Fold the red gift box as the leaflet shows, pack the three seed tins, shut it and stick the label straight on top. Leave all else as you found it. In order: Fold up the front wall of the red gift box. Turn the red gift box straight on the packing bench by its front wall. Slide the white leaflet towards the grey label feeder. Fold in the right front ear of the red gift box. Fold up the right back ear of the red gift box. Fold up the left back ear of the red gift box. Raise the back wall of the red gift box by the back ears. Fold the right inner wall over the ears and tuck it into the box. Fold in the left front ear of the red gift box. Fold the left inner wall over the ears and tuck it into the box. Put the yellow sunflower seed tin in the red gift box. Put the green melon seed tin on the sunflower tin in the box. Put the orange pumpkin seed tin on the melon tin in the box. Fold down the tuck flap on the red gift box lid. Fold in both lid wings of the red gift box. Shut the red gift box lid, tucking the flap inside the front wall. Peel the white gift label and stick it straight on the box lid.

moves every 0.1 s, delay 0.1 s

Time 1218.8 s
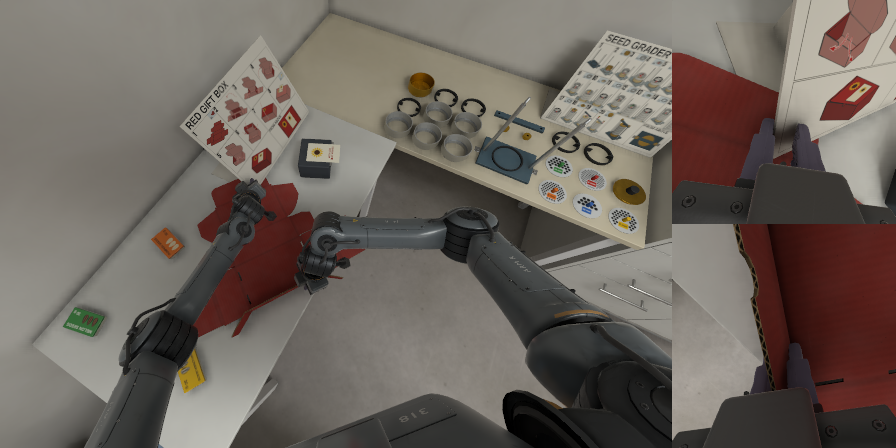C570 R479701275477597488453500588012e568624289 L424697360472561574581473552022e423631236

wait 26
R515508473
hold
L484507506
hold
hold
hold
hold
hold
hold
hold
hold
hold
hold
hold
hold
hold
hold
hold
hold
hold
hold
hold
hold
hold
hold
L484507506
hold
hold
hold
hold
hold
hold
hold
hold
hold
hold
R515507473
hold
R515508473
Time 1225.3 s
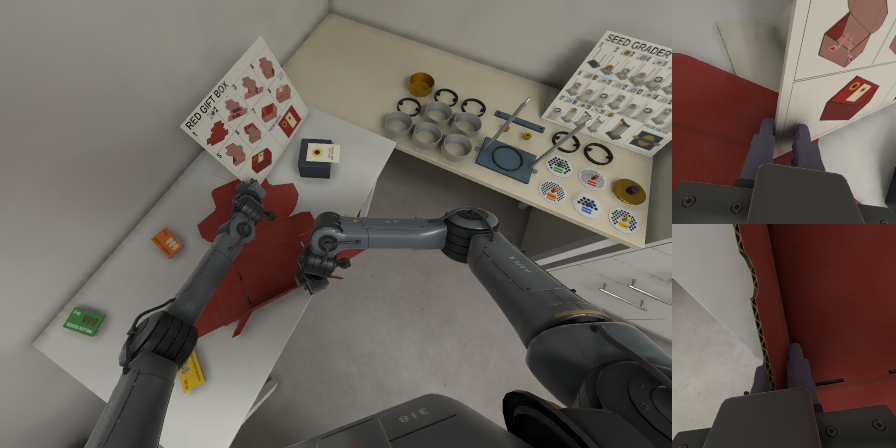C570 R479701274477597488453500588012e568624289 L424697360472561574581473552022e423631236

hold
hold
hold
hold
hold
hold
hold
hold
L484507506
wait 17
R515507473
hold
R515508473
hold
hold
L484507506
hold
hold
hold
hold
hold
hold
hold
hold
hold
hold
hold
L484507506498495500500
hold
